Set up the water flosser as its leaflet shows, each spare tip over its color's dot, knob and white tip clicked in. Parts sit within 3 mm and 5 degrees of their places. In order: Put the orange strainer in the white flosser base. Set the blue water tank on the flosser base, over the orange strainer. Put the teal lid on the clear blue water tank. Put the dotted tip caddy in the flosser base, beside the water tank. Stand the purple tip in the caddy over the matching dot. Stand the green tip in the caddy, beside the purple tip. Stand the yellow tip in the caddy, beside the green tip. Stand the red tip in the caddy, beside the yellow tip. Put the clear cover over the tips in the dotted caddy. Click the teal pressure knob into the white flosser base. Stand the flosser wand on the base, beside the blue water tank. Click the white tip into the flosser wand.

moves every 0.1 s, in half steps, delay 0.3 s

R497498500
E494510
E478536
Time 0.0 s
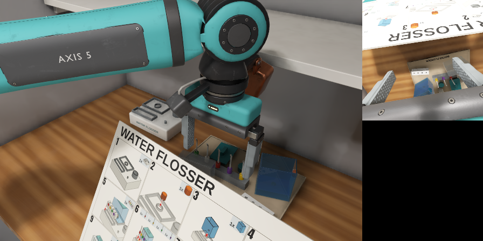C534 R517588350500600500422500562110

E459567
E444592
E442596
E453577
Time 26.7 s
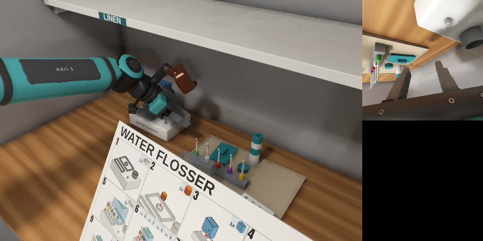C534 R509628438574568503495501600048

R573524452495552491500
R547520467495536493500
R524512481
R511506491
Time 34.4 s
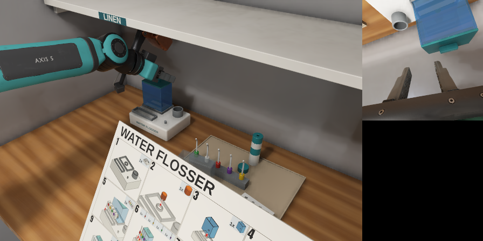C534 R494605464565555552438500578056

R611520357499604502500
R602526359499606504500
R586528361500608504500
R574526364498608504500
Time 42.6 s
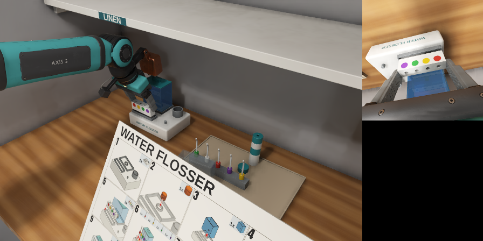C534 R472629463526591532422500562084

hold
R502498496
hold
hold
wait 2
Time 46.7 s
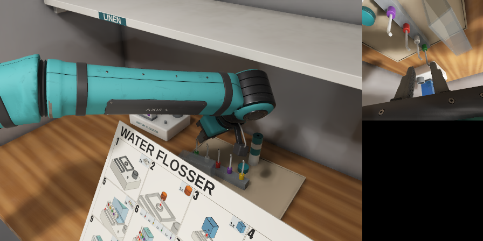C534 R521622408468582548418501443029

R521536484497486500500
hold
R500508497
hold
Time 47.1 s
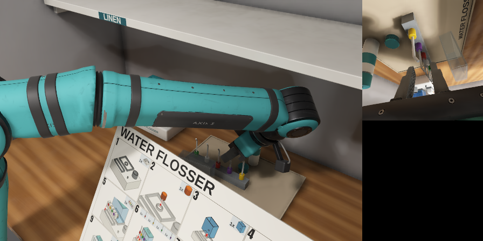C534 R532629399458582539432500427029

hold
hold
hold
hold
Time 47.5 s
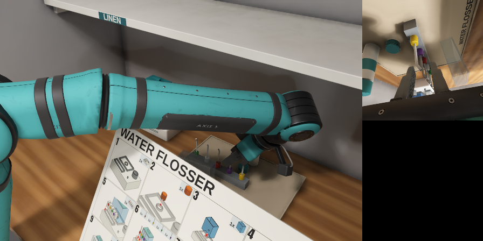C534 R533631399457582538433500425029

R496498501
R494496503
hold
R496496501
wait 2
R497512500
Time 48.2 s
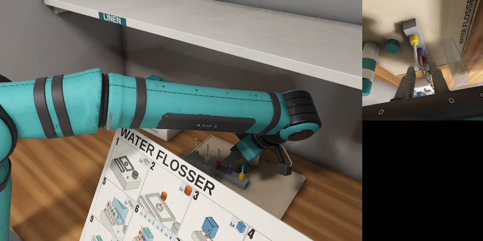C534 R533631399457582538433500425029

R499524499
R499538499
R499540499
R497534500
R497524500
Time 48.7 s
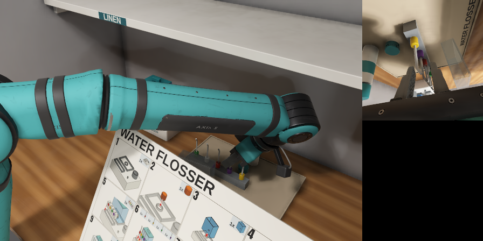C534 R533633399457582538433500425029

hold
R497506500500500497481
hold
hold
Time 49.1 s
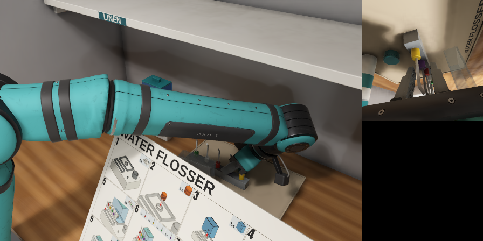C534 R533639399457582538433499425029

R497498500500500500497
R497496500
R497488500
R497476500
R497464500
R499454501
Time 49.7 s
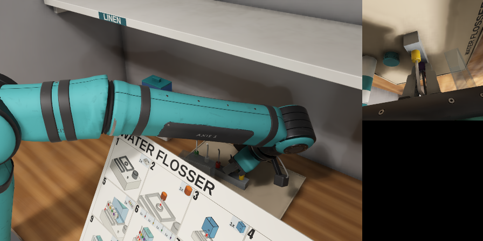C534 R533640399458582538433500425012

R501452516500502500500
R502450538
R496458573500504500500
R484466601500504500500
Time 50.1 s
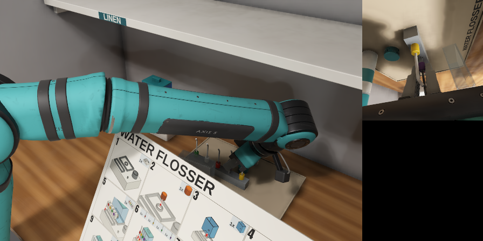C534 R533635399458582538433500425012

R456476618500504500500
R431484623
R407490617
R391494608501498499500
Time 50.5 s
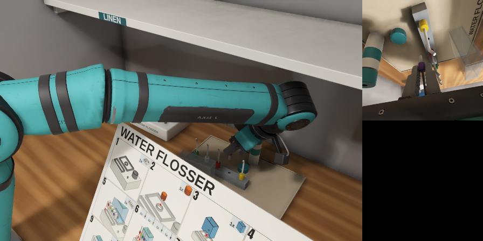C534 R533629408458583538432500427012

R381496601
R375494595
R371492590501498501500
R369488588
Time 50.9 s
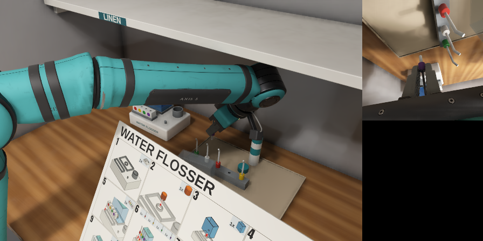C534 R521627427459583538432499427012

R368484587501498501500
R370480584501496501500
R382478575
R399478564500496500500
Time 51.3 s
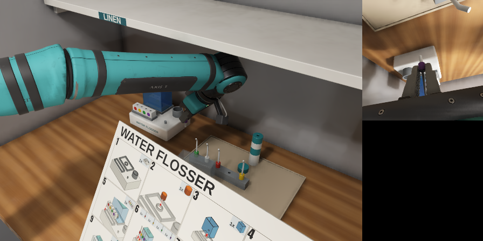C534 R502627442458583538432499426012

R425484548
R447490534
R469496519
R484498509
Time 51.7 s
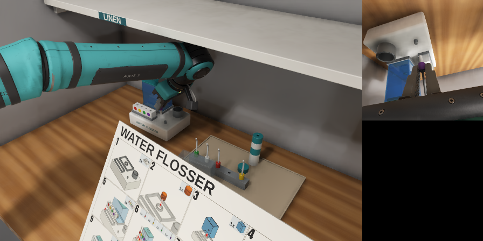C534 R483624454457583537434499425012

hold
hold
hold
hold
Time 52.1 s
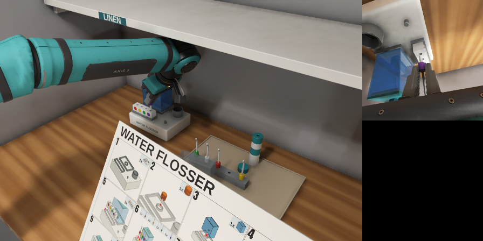C534 R476623459457583536434499425012

hold
hold
R500498497
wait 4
R496500498502498499500
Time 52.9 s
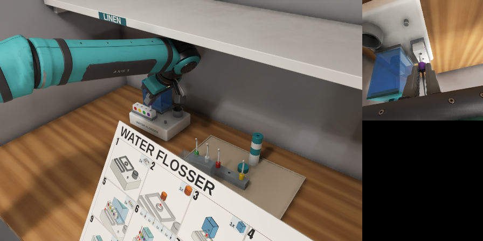C534 R476623459457583537434499425012

R496502498
R496506498
R499510498
R499514498
R499518498
R499522498
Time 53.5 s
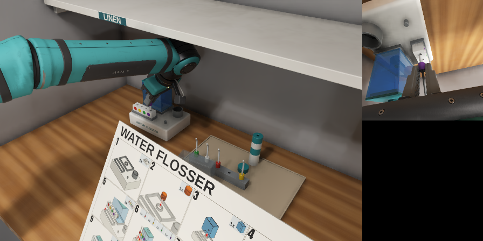C534 R476623459457583537435500424012

R499522498
hold
hold
hold
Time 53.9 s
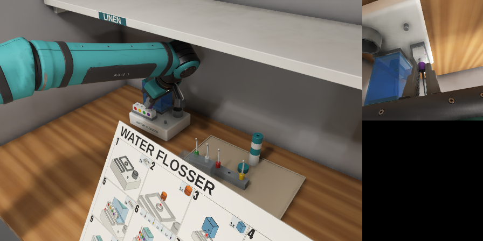C534 R476626459457583537435500424012

hold
R499498498500500500508
hold
hold
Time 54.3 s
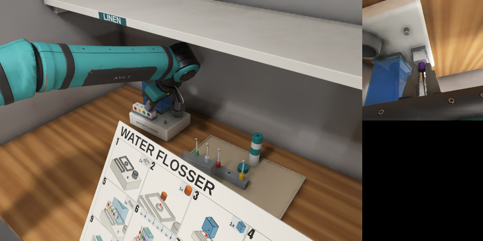C534 R476628459457583537435500424012

hold
R497496500
R497484500
R499474498500502500500
R507474489502518499500
R516484478503538500500
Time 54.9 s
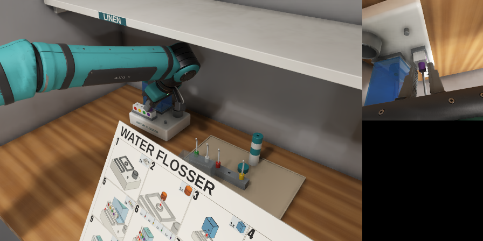C534 R476629459457583537435500424020

R525498465505564503500
R533506453507584504507
R537510447509596505500
R537510443511600502500
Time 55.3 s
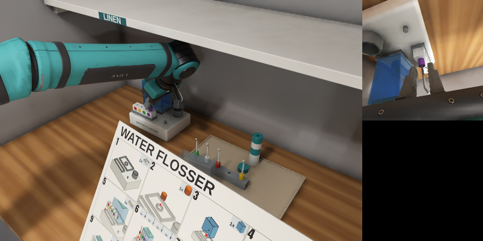C534 R477625458460582540429500429020

R537512442513602502500
R536514440513602500500
R535514439513604498500
R532512439512602496503
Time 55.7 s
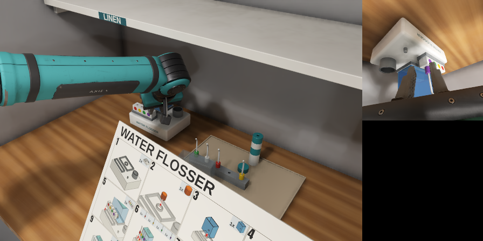C534 R483627450481580558405500469027

R528510443512594495500
R526508448511584493500
R525508454508576493500
R523506458507568492500
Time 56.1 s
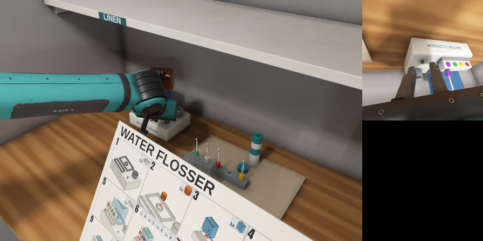C534 R488630441515576563403500524029

R520504462506562491500
R518502462506558492500
R519500465504556493500
R521500465504558493500
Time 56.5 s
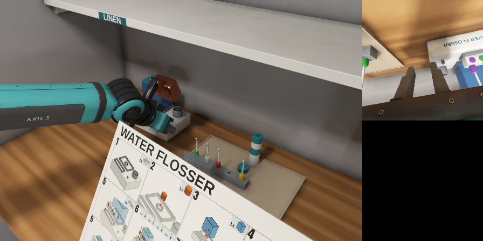C534 R493631433544572554423500563030

R521498466503558492500
R526498464504560491500
R532494461504568488500
R541492457504578486500
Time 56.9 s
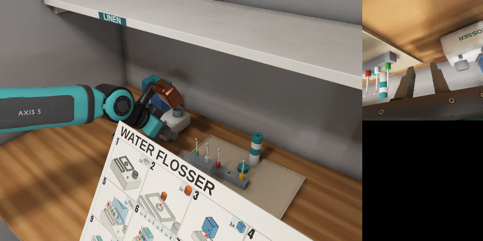C534 R496632428561569539446500584030

R551488456501588484500
R559484456500594482500
R560482462498592482500
R555484469496584484500
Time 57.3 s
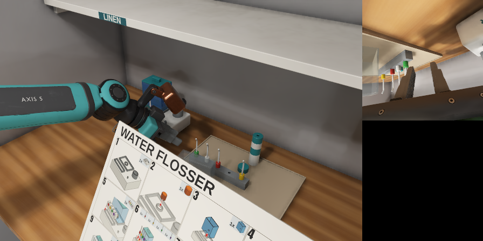C534 R500632422574566516478500598030

R543490477496566486500
R533496483495548491500
R519500489495530493500
hold
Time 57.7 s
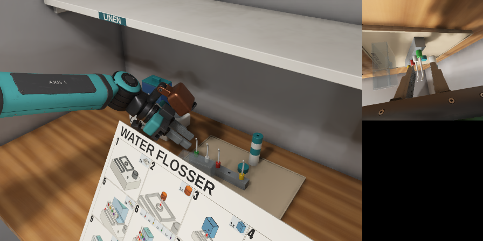C534 R510630416578559479526500596030

hold
hold
hold
R502512499503502501500
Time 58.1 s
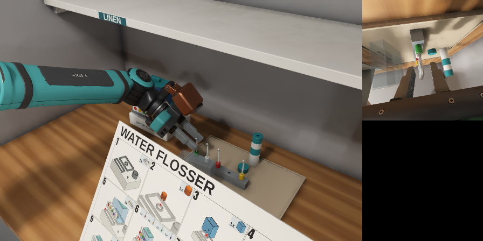C534 R514630414574555461546500589030

R502524499
R501538497
R499542498
R499536498
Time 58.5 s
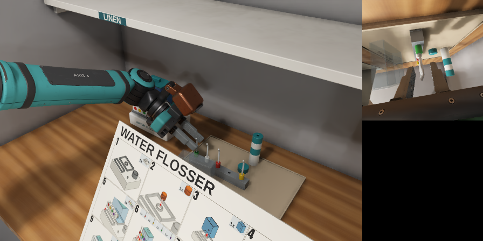C534 R514631414574555460547500588030

R497526499
hold
R497504499500500500480
hold
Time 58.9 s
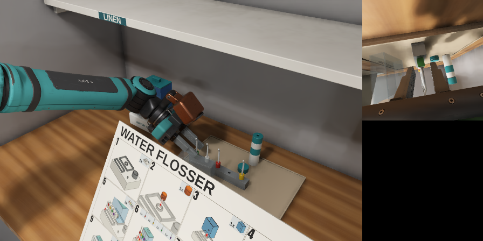C534 R514637414573555460548500588030

hold
hold
R499496498
R499488498500500500497
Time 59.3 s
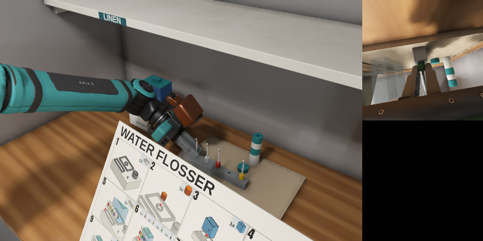C534 R514639414573555460548500588012

R499478498
R499464498
R497454499
R491446505
R478440514
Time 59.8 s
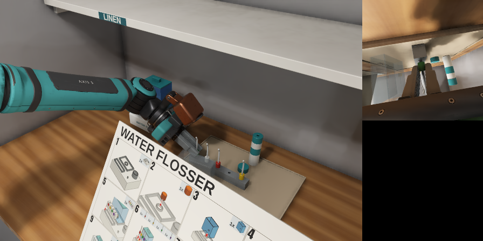C534 R514637414573555460548500588012

R453438535
R427442554
R403448573501500502500
R391454584
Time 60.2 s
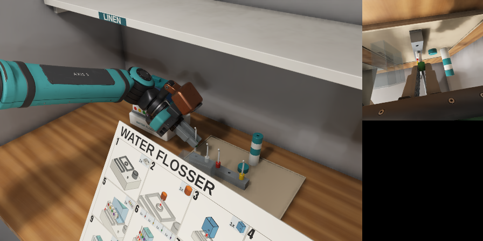C534 R513629415573555460548500588012

R385460590
R384462593
R389464592
R394464589501502502500
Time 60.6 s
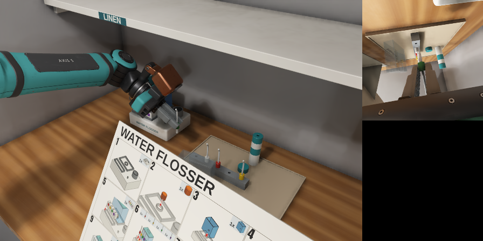C534 R498621426573555460548500588012

R410468585
R424472582
R451480582500500500500
R475492582
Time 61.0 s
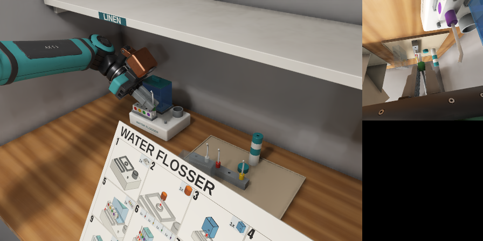C534 R481615441573556460548500588012

R498520572499498498500
R509546554
R513556532
R508548514
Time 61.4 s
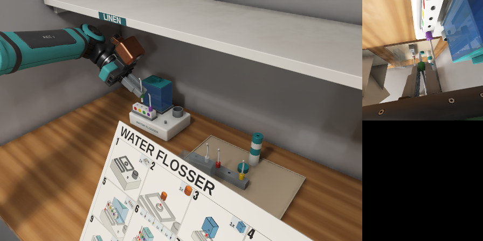C534 R473613454573556460548500588012

R504530503
hold
hold
hold
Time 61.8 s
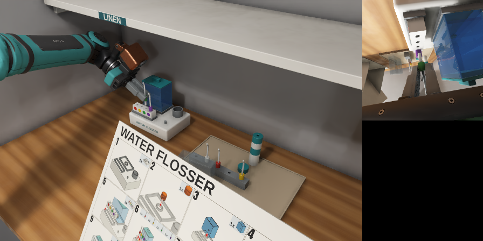C534 R475621460573555460548500588012

hold
hold
hold
R502498499
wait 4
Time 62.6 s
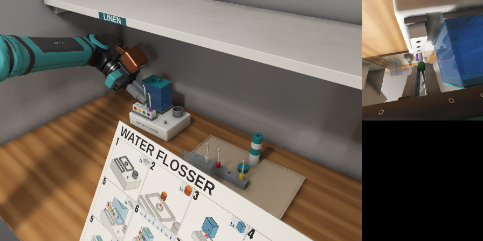C534 R475622460573555460548500588012

hold
R500500496
R500504496
R500510496
R499514498
R499518498
R499522498
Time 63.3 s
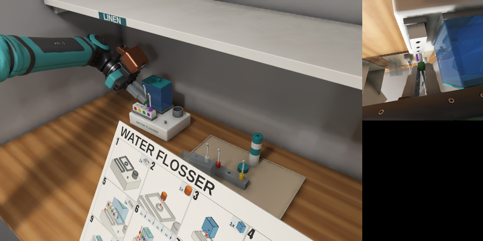C534 R475623460573555460548500588012

R501522497
R501516497
hold
hold
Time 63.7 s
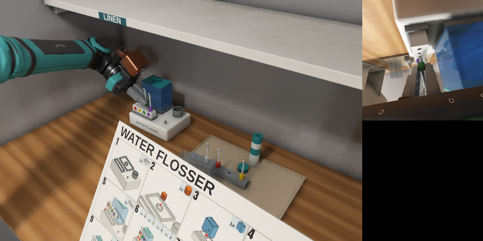C534 R475625460573555460548500588012

hold
R499498498500500500508
hold
hold
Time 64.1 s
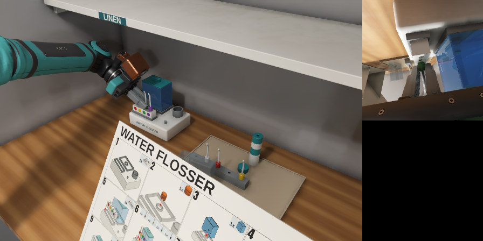C534 R475628460573555460548500588012

hold
R501494497
R501486497
R501476497
R500466496
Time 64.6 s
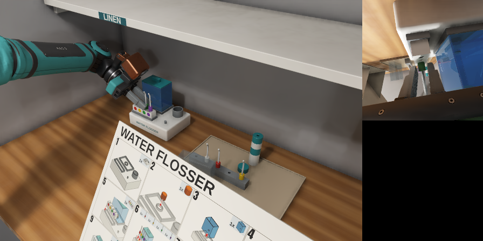C534 R475628460573555460547500588020

R496458497
R477454503500496500500
R455454509501490502500
R442458493
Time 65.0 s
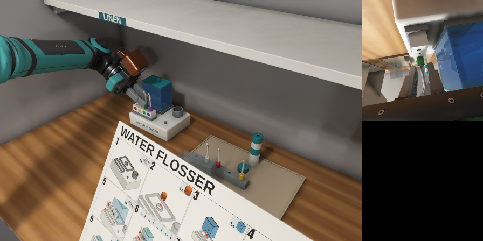C534 R475624460573555460548500588020

R445466468500492500509
R477472436499500498500
R514478415497506495500
R554484401497512493500
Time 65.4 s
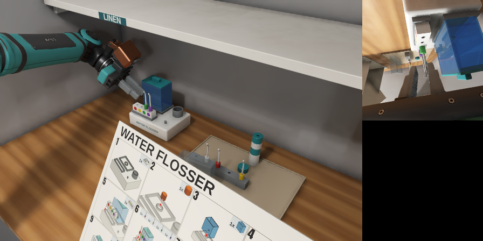C534 R469618460575556463544500590020

R579488398496514491500
R599494400495514491500
R613498403495512491500
R624504403495512491500
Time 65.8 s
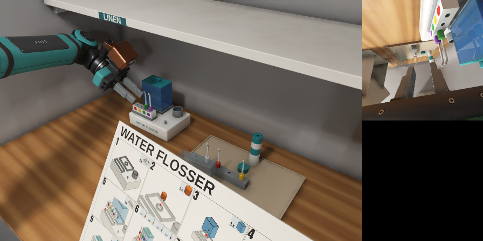C534 R471615448575553460547500589029

R630508405496512493500
R633510407497510495500
R635510410499508498500
R632510406501506502500
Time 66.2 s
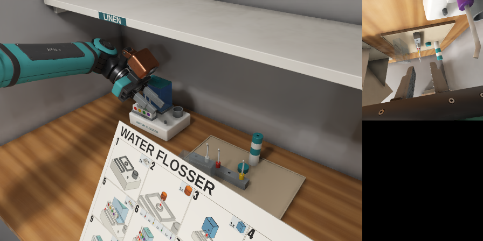C534 R489615433574549454553500585029

R629510404503506505500
R624512401511506512500
R619516398515508519500
R612526396524512530500
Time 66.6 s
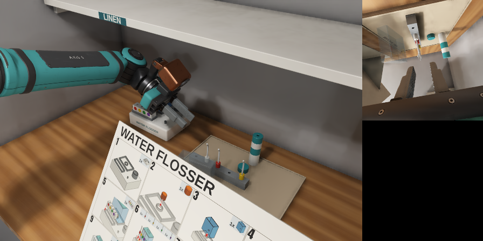C534 R510617419572548450557501582029

R607538398530514538500
R592548413534516542500
R578552431535518538500
R556546454530516530500
